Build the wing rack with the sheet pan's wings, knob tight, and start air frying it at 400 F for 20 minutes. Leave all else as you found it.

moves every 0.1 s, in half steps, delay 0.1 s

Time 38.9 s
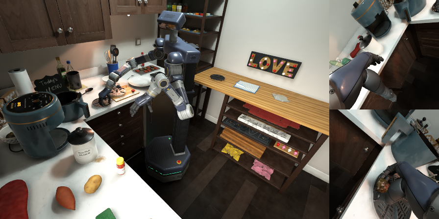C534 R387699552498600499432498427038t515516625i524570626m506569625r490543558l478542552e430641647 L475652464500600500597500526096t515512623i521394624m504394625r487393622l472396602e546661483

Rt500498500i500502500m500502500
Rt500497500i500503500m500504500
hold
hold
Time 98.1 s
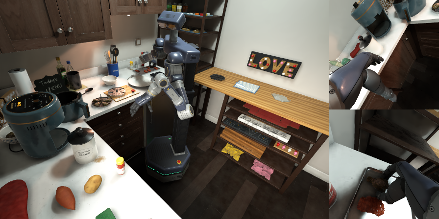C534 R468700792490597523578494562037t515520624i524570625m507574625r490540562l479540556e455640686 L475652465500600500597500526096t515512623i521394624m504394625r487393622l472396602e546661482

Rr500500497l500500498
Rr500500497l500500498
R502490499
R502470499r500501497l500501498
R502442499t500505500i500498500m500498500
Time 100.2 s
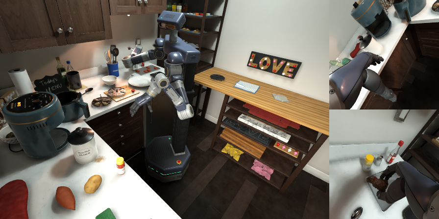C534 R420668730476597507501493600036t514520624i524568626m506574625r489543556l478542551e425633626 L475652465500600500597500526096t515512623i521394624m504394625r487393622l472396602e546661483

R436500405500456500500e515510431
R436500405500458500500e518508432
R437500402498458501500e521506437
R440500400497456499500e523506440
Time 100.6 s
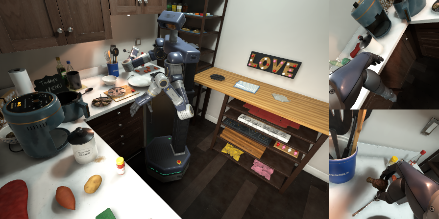C534 R405668708475597499468493595036t514520624i524568626m506574625r489543556l478542551e429635610 L475652465500600500597500526096t515512623i521394624m504394625r487393622l472396602e546661483

R445500400499456498500e526508446
R447500399498456501500e527508445
R449498396498458501500e529504448
R454498396498458501500e532504449
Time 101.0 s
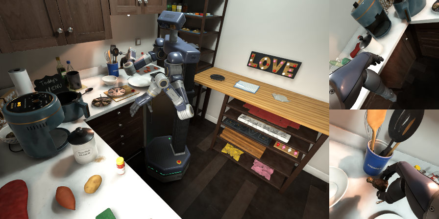C534 R393668685477597490439494579036t514520624i524568626m506574625r489543556l478542551e435637597 L475652465500600500597500526096t515512623i521394624m504394625r487393622l472396602e546661483

R457498394498458501500e534506453
R461500392500458500500e535504454
R466500389500460500500e537504455
R470500389498462501500t501509499i499495499e537504460
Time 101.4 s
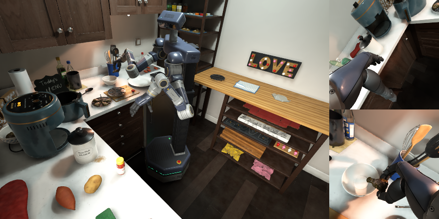C534 R383668660482597484417494556036t514520624i524568626m506574625r489543556l478542551e443638587 L475652464500600500597500526096t515512623i521394624m504394625r487393622l472396602e546661483

R474498387498462501500e538502461
R476498386498464501500e539500463
R480500386500466500500e540500465
R483500387500468500500e541500467
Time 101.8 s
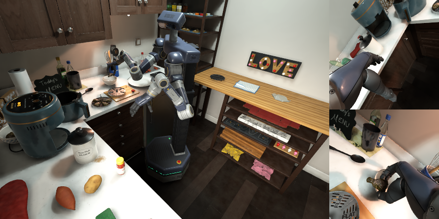C534 R377668634487597479405493530036t515520625i524568626m506574625r489543556l478542551e452638578 L475652464500600500597500526096t515512623i521394624m504394625r487393622l472396602e546661483

R485498386498468501500e539498470
R488498384498470501500e539496475
R491500385500472500500e537494476
R492500387500474500500
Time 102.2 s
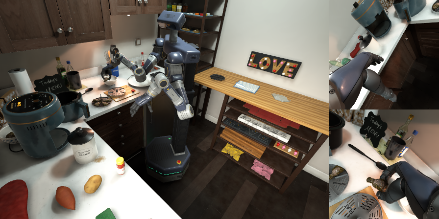C534 R374668607492597477400493507036t515520625i524568626m506574625r489543556l478542551e461638572 L475652464500600500597500526096t515512623i521394624m504394625r487393622l472396602e546661483

R491498385498474501500
R493508393498476501500
R496524407499478498500e520502491
R498534436500484500500e514506497
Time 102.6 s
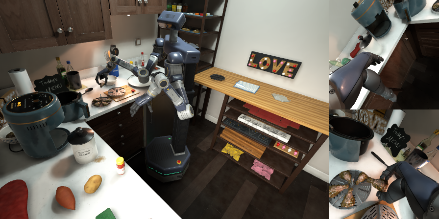C534 R372671583497597476401494489036t515520625i524568626m506574625r489543556l478542551e467638569 L475652464500600500597500526096t515512623i521394624m504394625r487393622l472396602e546661483

R499538469
R501530493
R501512502
hold
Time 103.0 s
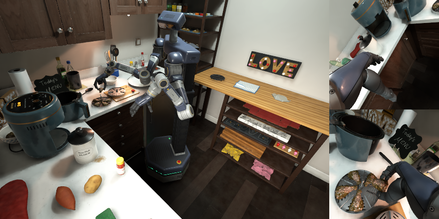C534 R372677578497597476401494486036t515520625i524568626m506574625r489543556l478542551e469641569 L475652464500600500597500526096t515512623i521394624m504394625r487393622l472396602e546661483

hold
R502498504
hold
R501498506
hold
R501498506
R502498504
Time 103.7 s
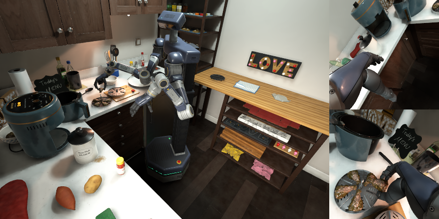C534 R372677579497597476401494486036t515520625i524568626m506574625r489543556l478542551e469641569 L475652464500600500597500526096t515512623i521394624m504394625r487393622l472396602e546661483

hold
hold
R504514503
R504532503
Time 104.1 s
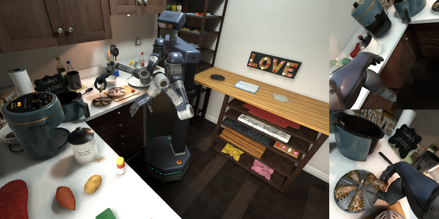C534 R372678579497597476401494486036t515520625i524568626m506574625r489543556l478542551e469641570 L475652464500600500597500526096t515512623i521394624m504394625r487393622l472396602e546661483

R503554501
R501570502497500499500e507526512
R501570502e505524513
R502558504e507522512
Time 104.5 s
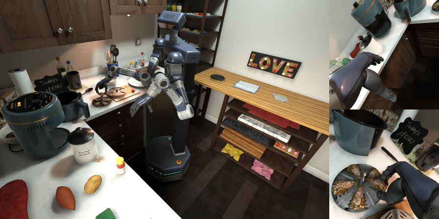C534 R372692578498597475401494486036t515520625i524568626m506574625r489543556l478542551e471647572 L475652464500600500597500526096t515512623i521394624m504394625r487393622l472396602e546661483

R502542504
R501524502
R502510504
hold
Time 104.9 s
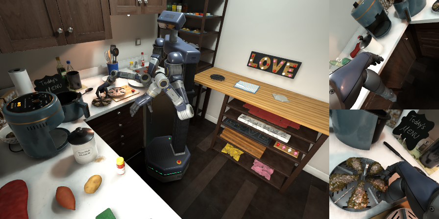C534 R372698579497597475401494486036t515520625i524568626m506573625r489543556l478542551e472650574 L475652464500600500597500526096t515512623i521394624m504394625r487393622l472396602e546661483

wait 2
Rt501505499i499497499m500498499
Rt499500500i500499500m500499500
Rt500498500i500502500m500502500
Rt500497500i500503500m500503500
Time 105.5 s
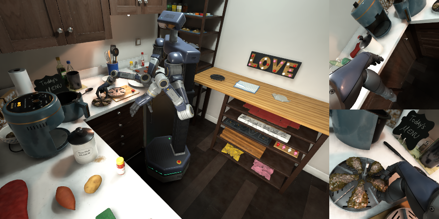C534 R372698579497597475401494486038t515518625i524569626m506574625r489543556l478542551e472650574 L475652464500600500597500526096t515512623i521394624m504394625r487393622l472396602e546661483

Ri500503500m500503500
R501500502m500503500
Rt500501500
Rt500501500m500503501
R501490502m500503501
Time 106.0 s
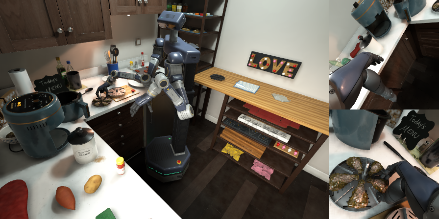C534 R372698579497597475401494486042t515517625i524571626m506575625r489543556l478542551e472650574 L475652464500600500597500526096t515512623i521394624m504394625r487393622l472396602e546661483

R502476504
R501452502i500502500r500499501l500500501
R501428502i500504500m500498500r500498503l501498503e491468482
R506410506503496501500t500501500m500497500r501497504l501497504e485460481
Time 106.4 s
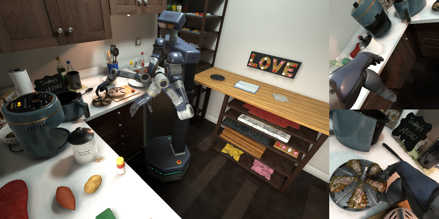C534 R372691579497597475401494486043t515517625i524572626m506578626r489542557l478542551e471646571 L475652464500600500597500526096t515512623i521394624m504394625r487393622l472396602e546661483

R512400514504490500500r500499506l500499504e480458483
R524410533506480499500l500500502
R542436554511468499500r500500503l500500502
R554464568516458501500r500500502l501500502
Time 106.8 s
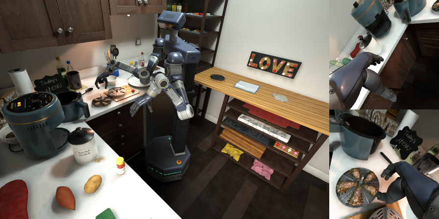C534 R376671583500598479403494475042t515518625i524575626m506575626r490541563l478540556e466640570 L475652464500600500597500526096t515512623i521394624m504394625r487393622l472396602e546661483

R558484571517454502500r500500502e471512522
R559500573515452503500r500500502l501500502e473518526
R562508574514452504500r500500502e473526530
R554526564514458504500
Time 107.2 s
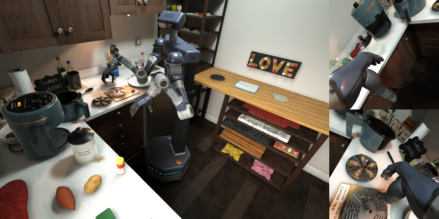C534 R389668599502600492418497443042t515518625i524575626m506575626r490541565l479540558e461644576 L475652464500600500597500526096t515512623i521394624m504394625r487393622l472396602e546661483

R539550547512464505500l500500501
R522558529509476504500
R509548513503488501500
R505530504500496500500
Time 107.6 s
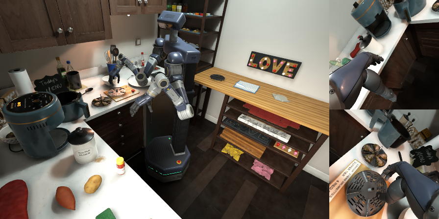C534 R396678608500600500433500426042t515518625i524575626m506575626r490541566l478540559e462652581 L475652464500600500597500526096t515512623i521394624m504394625r487393622l472396602e546661483

hold
hold
hold
R502514504t500505500i500494500m500494500e504500498
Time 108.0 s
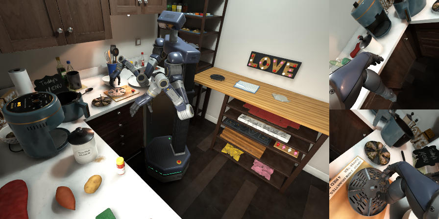C534 R397681608500600500434500425042t515518625i524575626m506575626r490541566l478540559e463653581 L475652464500600500597500526096t515512623i521394624m504394625r487393622l472396602e546661483

R502530504e509506500
R502544504t500505500i500494500m500494500e516514505
R502550504t500502499i500498499m500498499e518518509
R502544504t500506499i499497499m500496499r500500499l501500499e514516506
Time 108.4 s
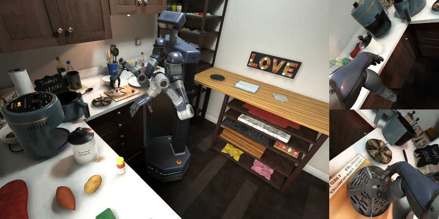C534 R397688608500600500434500425031t515523625i524569626m506569626r490541566l478540559e466656582 L475652464500600500597500526096t515512623i521394624m504394625r487393622l472396602e546661483

R502530504t500501500i500499500m500499500r500499500l501499500
R501514502t500504499i500497500m500497499r500500499l500500499
R503504501t501507499i500496500m500497499r500500497l500500497
Rt500499500i500501500m500501500r500500501l500500501
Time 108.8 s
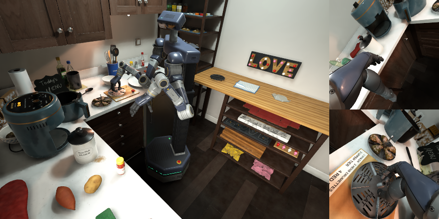C534 R397694608500600500434500425025t515527624i524567625m506566625r490540565l479539558e468657582 L475652464500600500597500526096t515512623i521394624m504394625r487393622l472396602e546661483

Rm500503501
Rt499500501i500497500m500498501r500500502
Ri500496500m500496500
Rt500504500m500495500
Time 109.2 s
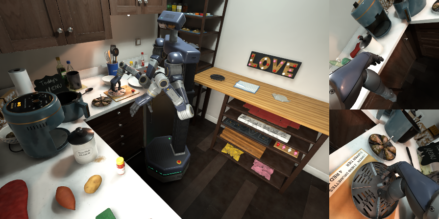C534 R397694608500600500434500425024t515527624i524566625m506566625r490540566l479539560e468657582 L475652464500600500597500526096t515512623i521394624m504394625r487393622l472396602e546661483

Rt500505500i500496500m500495500
Ri500496500m500495500
Ri500496500m500495500
Ri500496500m500495500
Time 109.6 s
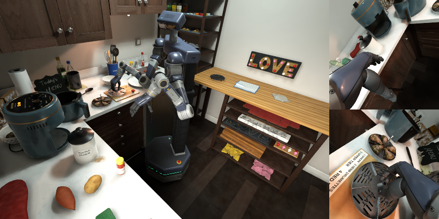C534 R397694608500600500434500425014t515532624i524561625m506560625r490540566l479539560e468657582 L475652464500600500597500526096t515512623i521394624m504394625r487393622l472396602e546661483

Rt500499500i500495500m500500499
Rt500503499i500499500m500498499
Rt501510497i499498499m500496498r500500498l500500498
Rt502516495i499496498m499493497r500500497l501500497
